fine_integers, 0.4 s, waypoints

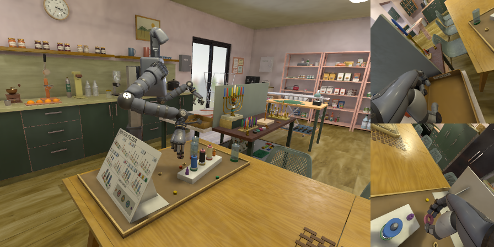R 186 -581 912, 0 -1 -100, -26 -97 1, 21, tips 15 27 125, 23 63 125, 6 62 126, -9 40 59, -21 40 53. L 460 320 1018, 0 0 -100, -86 51 0, 28, tips 16 -17 107, 16 -77 108, 6 -44 74, -10 -41 66, -21 -39 59. Base. Camera 55 -1550 1361, 14 95 -27, 99 -14 3
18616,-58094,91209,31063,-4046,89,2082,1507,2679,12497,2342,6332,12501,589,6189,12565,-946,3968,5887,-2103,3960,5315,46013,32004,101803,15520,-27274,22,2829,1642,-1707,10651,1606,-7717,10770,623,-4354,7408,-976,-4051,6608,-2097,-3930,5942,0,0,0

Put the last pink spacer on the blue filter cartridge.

25150,-55355,94608,31301,370,75,606,1507,3878,12197,2271,5917,12373,601,5634,12336,-1043,4141,5676,-2095,4063,5152,46012,32001,101775,15518,-27268,18,2813,1642,-1669,10629,1592,-7650,10741,625,-4355,7359,-980,-4063,6558,-2069,-3927,5935,3,-1,-1
